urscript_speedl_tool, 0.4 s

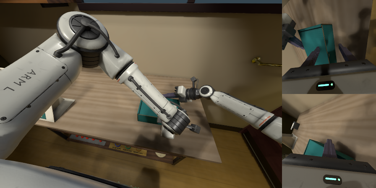R 158 474 453, -64 60 48, 72 68 10, 0. L 128 475 268, 10 86 49, -17 51 -85, 84. Base. Head 12 45. Camera 542, 0 71 71, 100 0 0

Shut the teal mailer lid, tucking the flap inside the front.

speedl(in_tool([0.030, -0.008, -0.031, -0.07, -0.07, 0.00]), a=5) # right
rq_move(207) # right
speedl(in_tool([-0.003, -0.060, -0.103, -0.01, -0.02, -0.04]), a=5) # left
rq_move(168) # left
set_base([0.000, 0.000, 0.000])
set_head([0.00, 0.00])
